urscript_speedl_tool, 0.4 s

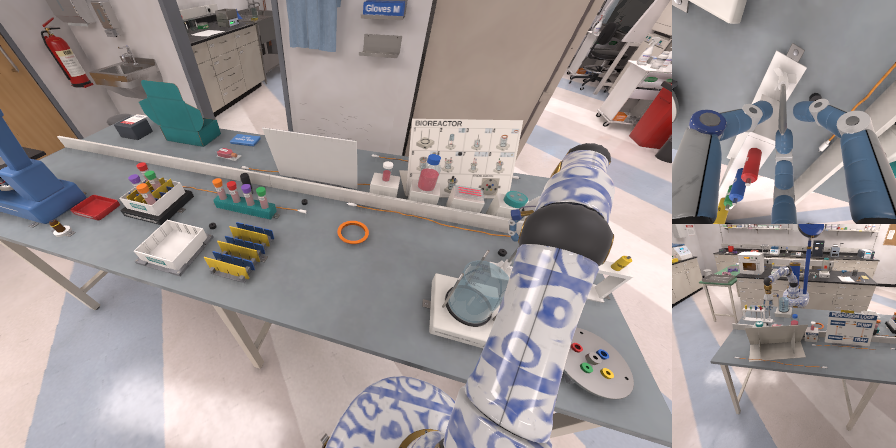R 520 547 480, 0 100 0, 32 0 95, 23, tips 0 -21 146, 17 9 146, -16 10 146. Base. Head 14 45. Camera 695, 0 71 71, 100 0 0

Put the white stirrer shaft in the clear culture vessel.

speedl(in_tool([-0.001, -0.002, 0.000, 0.00, 0.00, 0.00]), a=5)
rq_move(223)
set_thumb([0.000, 0.012, 0.000])
set_index([-0.015, -0.006, 0.001])
set_middle([0.009, -0.006, 0.000])
set_base([0.000, 0.000, 0.000])
set_head([0.00, 0.00])
